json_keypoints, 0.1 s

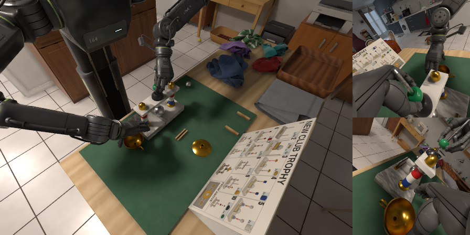R 437 -176 92, 1 0 -100, 0 100 0, 81, tips 13 -21 98, 18 99 98, 3 100 100, -11 100 96, -24 97 79. L 405 1 218, -14 -23 -96, -86 50 0, 26, tips 12 -18 104, 20 -57 105, 6 -57 105, -8 -36 47, -18 -35 42. Base. Camera 777 -321 657, -39 47 -79, 74 67 3
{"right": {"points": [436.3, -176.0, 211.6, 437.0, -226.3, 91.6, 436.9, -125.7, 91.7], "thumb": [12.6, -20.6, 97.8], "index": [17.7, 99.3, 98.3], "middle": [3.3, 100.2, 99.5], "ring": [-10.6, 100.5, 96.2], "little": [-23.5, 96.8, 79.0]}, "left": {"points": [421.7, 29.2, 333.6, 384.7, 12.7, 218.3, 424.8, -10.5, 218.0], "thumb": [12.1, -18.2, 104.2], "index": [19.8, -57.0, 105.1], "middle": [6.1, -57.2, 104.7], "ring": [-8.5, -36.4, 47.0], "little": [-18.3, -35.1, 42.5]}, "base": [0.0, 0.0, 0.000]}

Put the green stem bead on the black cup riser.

{"right": {"points": [436.3, -175.8, 211.6, 436.9, -226.2, 91.7, 436.8, -125.6, 91.6], "thumb": [12.7, -20.1, 97.5], "index": [17.6, 99.3, 98.3], "middle": [3.2, 99.4, 99.2], "ring": [-10.7, 100.4, 96.2], "little": [-23.2, 97.6, 78.3]}, "left": {"points": [420.9, 29.8, 316.0, 390.6, 9.4, 200.6, 417.6, -6.2, 200.5], "thumb": [13.0, -31.3, 101.2], "index": [18.9, -51.0, 103.9], "middle": [5.9, -51.3, 102.7], "ring": [-8.6, -36.6, 46.9], "little": [-17.9, -35.1, 42.4]}, "base": [-0.1, 0.1, 0.000]}
